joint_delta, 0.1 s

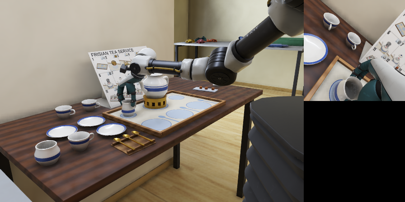R joints 27 46 60 27 -58 23, 490 -661 69, 0 0 -100, 77 -64 0, 42, tips 15 15 124, 24 72 126, 6 73 125, -10 42 56, -22 42 51. Torso joints 330. Base. Camera 335 377 396, 4 -95 -30, -100 -4 -2

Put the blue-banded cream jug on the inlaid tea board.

R500500499500500500505t500497500i500503500m500503500r500500500l501500500 B500500500
